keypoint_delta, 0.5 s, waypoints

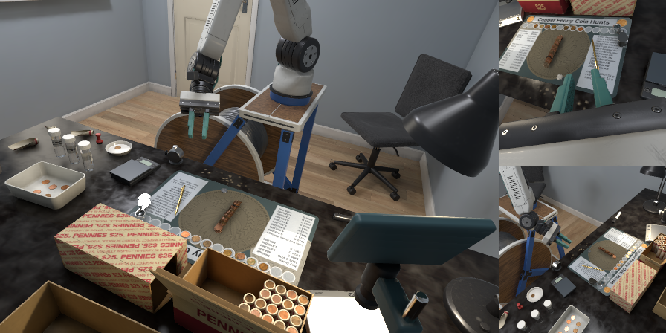R -107 407 763, 4 57 -82, -100 0 -4, 26. Camera 538, 5 55 83, 100 -10 0

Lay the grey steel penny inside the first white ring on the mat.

R587563405490538532490538536
